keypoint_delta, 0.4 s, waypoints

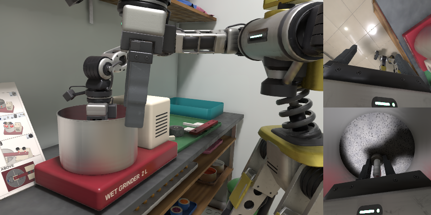R -164 241 657, -1 100 0, -9 0 100, 32. L -39 68 338, -10 100 -2, -16 0 99, 110. Base. Camera 348, 0 20 98, 100 -3 0

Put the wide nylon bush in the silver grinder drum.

R500500500500500487498500515 L500500500
